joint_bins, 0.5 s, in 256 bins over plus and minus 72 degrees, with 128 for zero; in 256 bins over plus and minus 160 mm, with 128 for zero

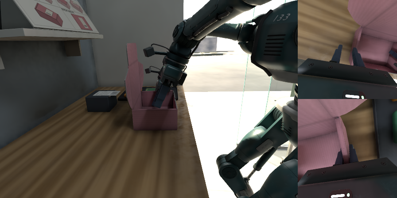R joints 104 20 -126 95 -105 51 -100, 539 -87 22, 39 2 -92, 6 -100 0, 13. L joints 117 41 -121 113 -100 63 -103, 497 177 123, 40 2 -92, 6 -100 1, 32. Torso joints 349. Base. Camera 453 685 303, 14 -94 -32, -99 -13 -5

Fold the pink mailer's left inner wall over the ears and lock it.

128 128 128 128 128 128 128 30 133 159 126 128 124 143 127 1 127 128 128 128
